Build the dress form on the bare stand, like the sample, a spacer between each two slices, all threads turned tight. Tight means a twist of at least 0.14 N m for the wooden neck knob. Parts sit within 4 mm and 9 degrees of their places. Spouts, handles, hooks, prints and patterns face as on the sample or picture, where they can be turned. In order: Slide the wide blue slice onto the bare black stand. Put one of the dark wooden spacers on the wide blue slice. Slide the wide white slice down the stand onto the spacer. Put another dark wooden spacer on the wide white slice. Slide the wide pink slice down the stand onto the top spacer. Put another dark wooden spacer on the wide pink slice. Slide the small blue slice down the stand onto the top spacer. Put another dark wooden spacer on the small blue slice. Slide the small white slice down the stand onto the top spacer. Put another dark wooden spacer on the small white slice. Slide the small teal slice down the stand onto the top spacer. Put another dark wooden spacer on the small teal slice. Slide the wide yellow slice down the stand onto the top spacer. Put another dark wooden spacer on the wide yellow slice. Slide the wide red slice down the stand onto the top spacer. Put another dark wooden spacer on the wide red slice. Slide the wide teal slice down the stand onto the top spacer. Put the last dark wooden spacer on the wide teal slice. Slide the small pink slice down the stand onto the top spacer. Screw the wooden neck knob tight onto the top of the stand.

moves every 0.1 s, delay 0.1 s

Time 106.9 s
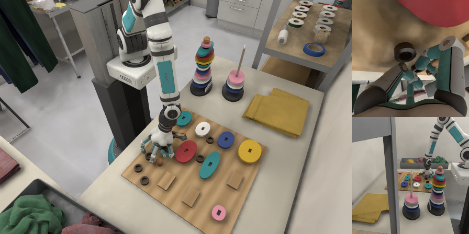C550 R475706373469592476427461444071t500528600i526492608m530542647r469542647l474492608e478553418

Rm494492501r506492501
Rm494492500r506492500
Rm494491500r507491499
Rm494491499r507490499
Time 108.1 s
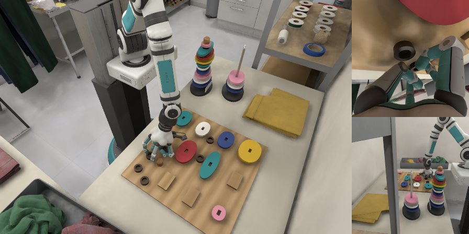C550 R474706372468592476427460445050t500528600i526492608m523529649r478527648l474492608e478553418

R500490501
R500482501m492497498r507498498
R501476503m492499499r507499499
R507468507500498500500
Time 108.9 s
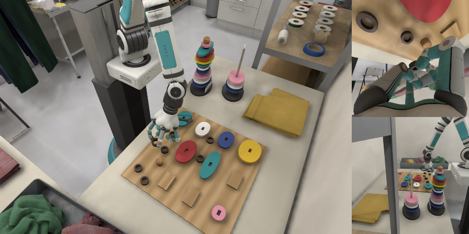C550 R483684379471592473433460438047t500528600i526492608m523525649r478525648l474492608e471540437

R529465525500485500500
R530467526500484500500
R530468527500483500500
R531469528500483501500
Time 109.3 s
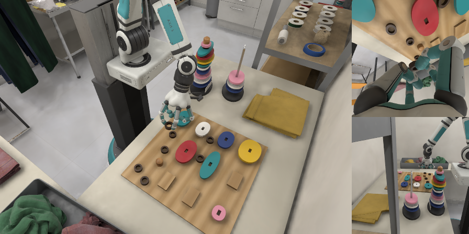C550 R496668390478591466449459424047t500528600i526492608m523525649r478524648l474492608e464534455

R531470528500484501500
R531471528500484500500
R531471528500483500500
R532471529500483500500
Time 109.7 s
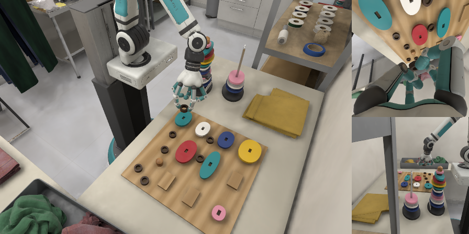C550 R511655403486591460470458414047t500528600i526492608m523525649r478524648l474492608e455531466

R532472530500484500500
R532473530500484500500
R532473530500483500500
R532474531500483500500
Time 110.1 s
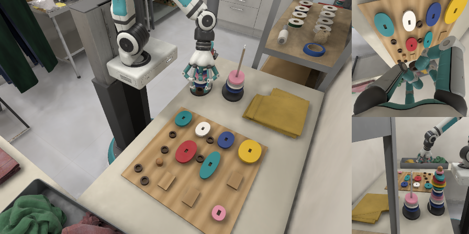C550 R525643416496590457493457410047t500528600i526492608m523525649r478524648l474492608e447531471

R531475532500484500500
R530476533500484500500
R530476534500483499500
R530477534500483499500
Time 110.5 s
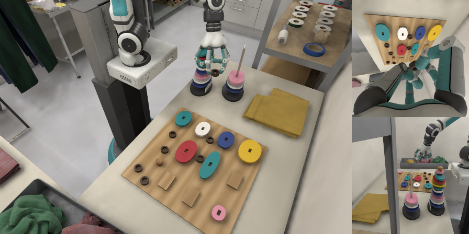C550 R540632431507590457516457411047t500528600i526492608m523525649r478524648l474492608e444531470

R529478535500484500500
R529480536500484500500
R529481537500484499500
R528482537501485499500
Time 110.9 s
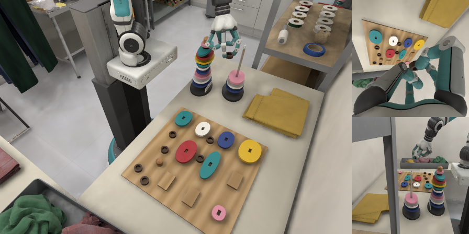C550 R554622447518590460538456419047t500528600i526492608m523525649r478524648l474492608e446531469

R528485538501486500500
R529489540500489499500
R529493541500492499500
R528502540
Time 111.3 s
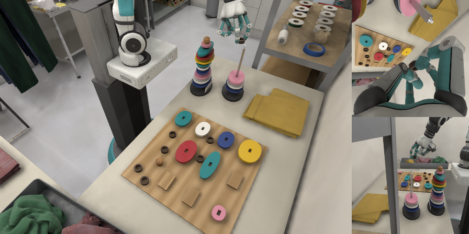C550 R567617465526590464552455427047t500528600i526492608m523525649r478524648l474492608e453531470

R526511537500498500500
R520520528
R512524518
R505521508501500499500
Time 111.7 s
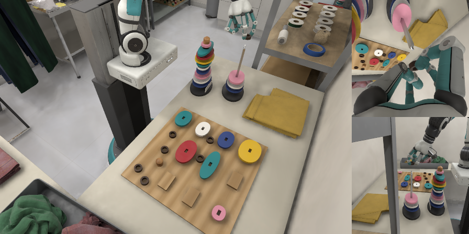C550 R578623480526590464555455429047t500528600i526492608m523525649r478524648l474492608e468533475

R500515501
R499507499
hold
hold
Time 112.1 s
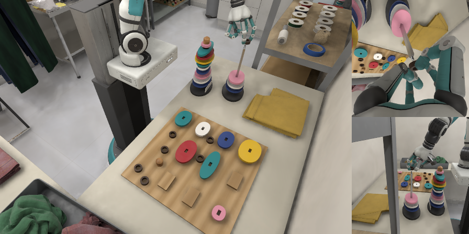C550 R579629481527590464554456429047t500528600i526492608m523525649r478524648l474492608e472534476

hold
hold
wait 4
R498499499
hold
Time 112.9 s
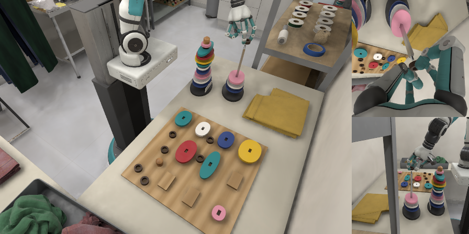C550 R579629481527590465554456429047t500528600i526492608m523525649r478524648l474492608e472534476

hold
hold
R498503499501500500500
R497506499502500500500
R497508499
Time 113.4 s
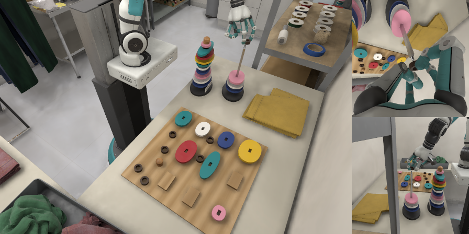C550 R579629481527590465554456429047t500528600i526492608m523525649r478524648l474492608e471534476

R498508500
R499508500
R499508500
R498508499
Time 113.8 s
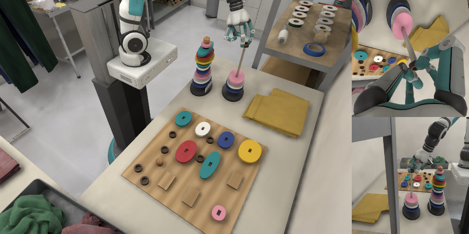C550 R578633481527590466555457428047t500528600i526492608m523525649r478524648l474492608e472534476

R498509499
R499511499
R499515500
R499523500
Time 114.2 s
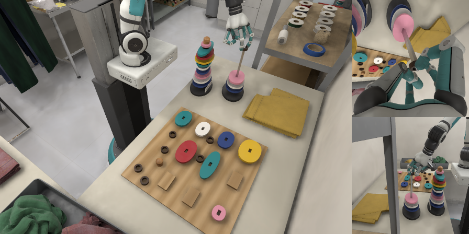C550 R578638481527590466554457428047t500528600i526492608m523525649r478524648l474492608e474535477

R499530500
R499535499
R499537499
R499538499
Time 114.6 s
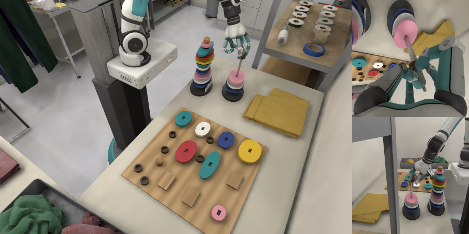C550 R578651481526590466554457428047t500528600i526492608m523525649r478524648l474492608e481537479

R498538499
R499536500
R499533500
R498526500
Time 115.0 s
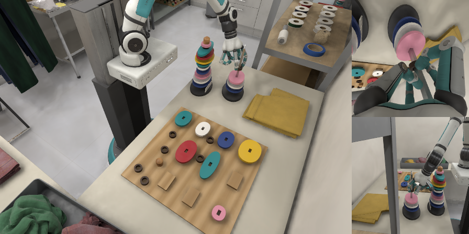C550 R578668481526590466554457428047t500528600i526492608m523526649r478524648l474492608e490542481

R498519499
R499513499
R499507499
R499503500
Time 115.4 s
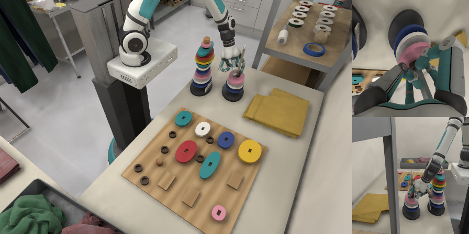C550 R578678481527590466554457428047t500528600i526492608m523526649r478524648l474492608e496545483

hold
hold
Rm507509500r494509500
Rm510514503r490514503
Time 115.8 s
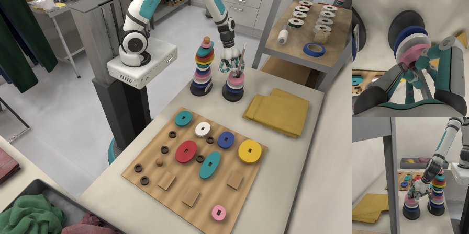C550 R578679481527590466554457428047t500528600i526492608m523526649r478524648l474492608e497546483

Rm510514502r490514503
Rm510515501r490514502
Rm510515500r490515501
Rt500500499m510515499r490515500
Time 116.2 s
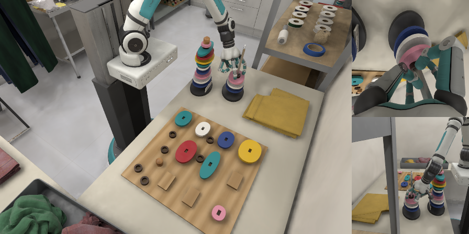C550 R578679481527590466554457428073t500528600i526492608m535542651r467540651l474492608e497546483

Rm510515498r490515499
Rt500501500m509513497r491513498
Rt500500501m506510497r493511497
Rm503507498r496509497
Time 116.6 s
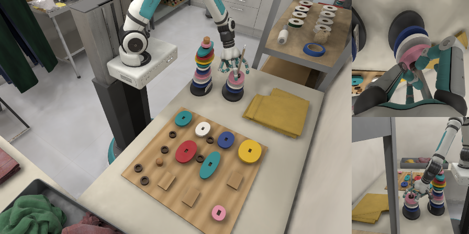C550 R578679481527590466554457428101t500528599i526492608m546559649r456557650l474492608e497546483

Rt500499502
Rm500502499
R498498500t500499500r499501499
R498493501
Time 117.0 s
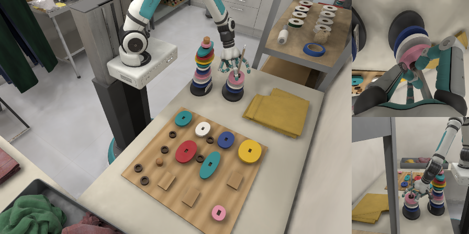C550 R578679481527590466554457428108t500528601i526492608m548564647r453564647l474492608e497546483

R497487502t500500499
R495480504m499500500
R494473506t500501500r500501500
R493462508m499501500
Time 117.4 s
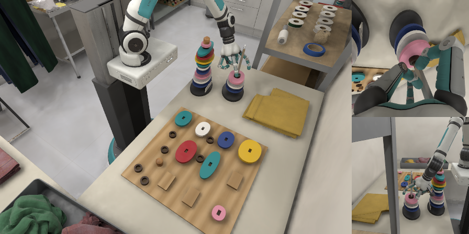C550 R577672483527590466554457428108t500527600i526492608m547564647r453564647l474492608e493543483

R492453508
R494448505
R497447500
R501449491501503500500
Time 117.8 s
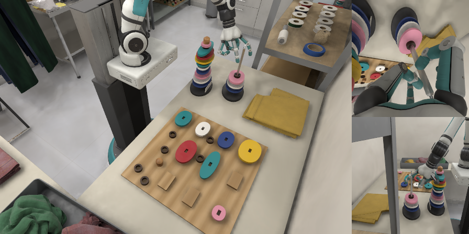C550 R575651486527590466554457428109t500528600i526492608m547565647r453565647l474492608e480537480

R504452481501507501500
R507462468502512502500
R507473457503516502500
R505485450503517502500
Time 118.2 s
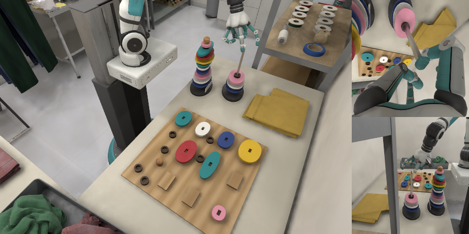C550 R577633475521592466545460420109t500528600i526492608m547565647r453565647l474492608e473534475

R501495447503518502500
R498504447503518501500
R496510447503518501500
R493514449504518501500
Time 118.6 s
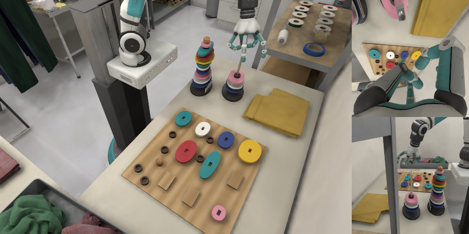C550 R577632452509594467522466409109t500528600i526492608m547565647r453565647l474492608e476535471

R492517450504518501500
R491520452503518500500
R489523453503517500500
R488526455504517500500
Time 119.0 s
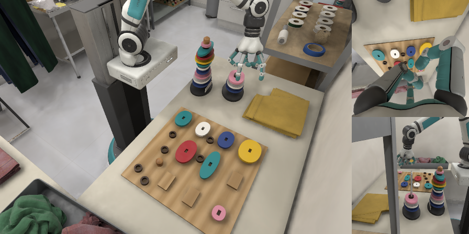C550 R573641430499596472496472404109t500528600i526492608m547565647r453565647l474492608e482537465

R489529457504518499500
R489533460503518499500
R490537464503518499500
R491541469504518498500
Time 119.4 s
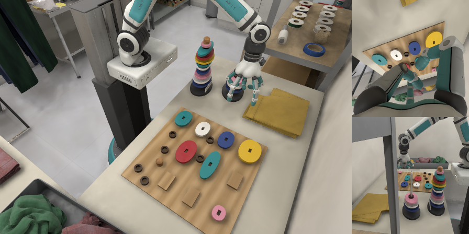C550 R569655412493598479470478407109t500528600i526492608m547565647r453565647l474492608e489541456

R491544473503517498500
R492546479502514498500
R494547484502510498500
R496543490501506499500
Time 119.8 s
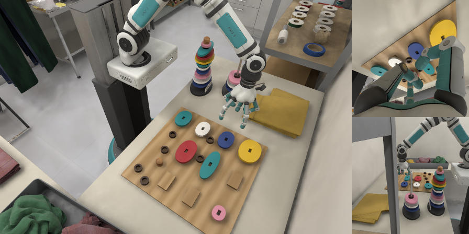C550 R566675401491599486448483416109t500528600i526492608m547565647r453565647l474492608e498549446

R497536495
R498525498
R499516499500500499500
R499507500
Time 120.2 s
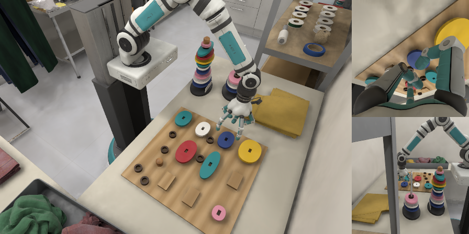C550 R565690399491599487445484418109t500528600i526492608m547565647r453565647l474492608e505557441

hold
hold
hold
hold
hold
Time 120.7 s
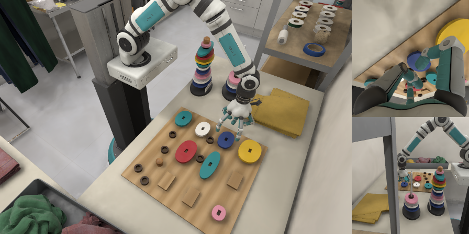C550 R565691399491599487445484418109t500528600i526492608m547565647r453565647l474492608e506557440

hold
R498505499
R498511499
R499516500
R499519500
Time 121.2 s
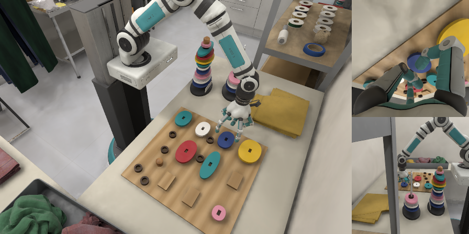C550 R565694399491599487445484418109t500528600i526492608m547565647r453565647l474492608e507559440

R499518500
R499513500
R499509500
R499507500
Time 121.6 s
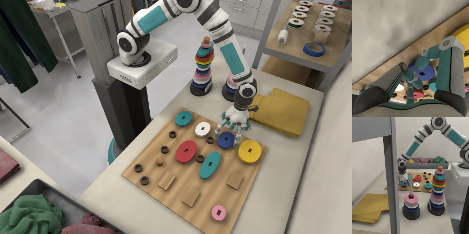C550 R565702399491599487445484418109t500528600i526492608m547565647r453565647l474492608e511563438

hold
R499500500
hold
hold
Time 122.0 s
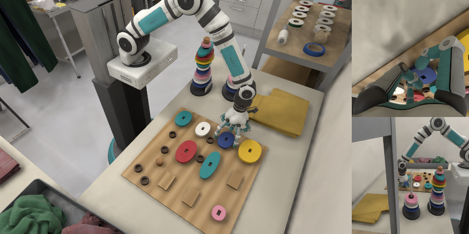C550 R565704399491599487445484418109t500528600i526492608m547565647r453565647l474492608e511564438

Rm496494500r504495500
Rm495493501r505493501
Rm495493501r505493501
Rm496493500r505493500
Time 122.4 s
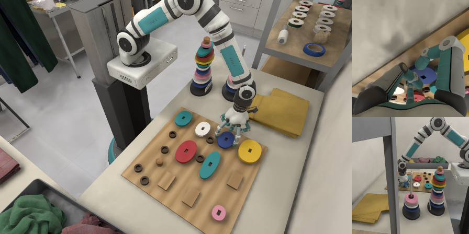C550 R565704399491599487445484418101t500528600i526492608m543560647r456560647l474492608e511564438

Rm497495499
Rm497495499r504496499
Rm495496499r506496499
Rm493496499r507496499
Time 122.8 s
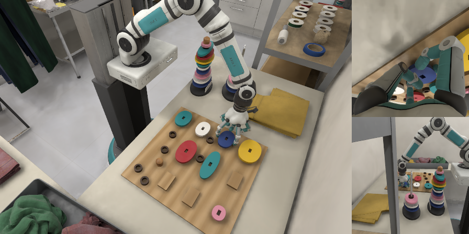C550 R565704399491599487445484418094t500528600i526492608m542554647r459554647l474492608e511564438

Rm490497499r509496499
Rm488497499r511496499
Rm486499500r513497500
hold
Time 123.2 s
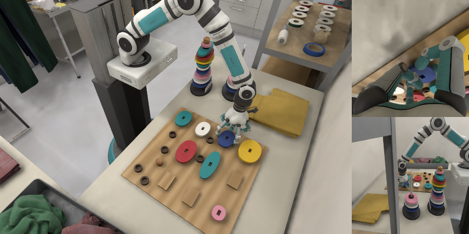C550 R565704399491599487445484418090t500528600i526492608m541552646r460552646l474492608e511564438

R499498499
R499493499
R499487500
R498481501
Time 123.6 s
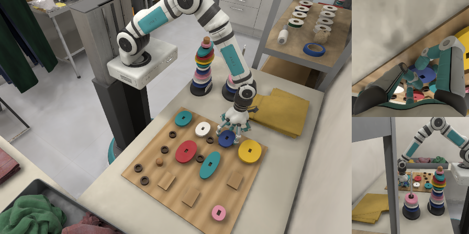C550 R565702399491599487445484418091t500528600i526492608m540553646r459552646l474492608e511564438

R498475502
R500466508
R502459516
R503456524
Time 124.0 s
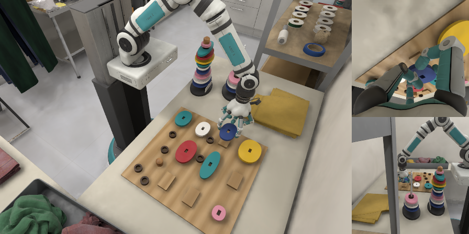C550 R565690402492599487445485418091t500528600i526492608m540553646r459552646l474492608e506557441

R504457529
R504458532500498501500
R504460535500495501500
R504461536501494500500
